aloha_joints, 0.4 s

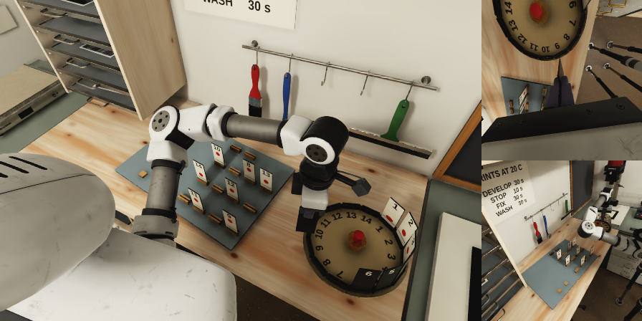R joints -19 109 64 116 61 104 -22, 511 -261 258, 1 1 -100, -99 -12 -1, 2. Torso joints 646. Base. Camera 119 -261 844, 63 25 -74, 31 -95 -5
[-0.335, 1.905, 1.111, 2.017, 1.064, 1.818, -0.377, 0.02, 0.646, 0.000, 0.000, 0.000]

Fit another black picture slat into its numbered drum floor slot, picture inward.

[-0.064, 1.888, 1.200, 1.981, 1.131, 1.764, -0.190, 0.00, 0.646, 0.000, 0.000, 0.000]
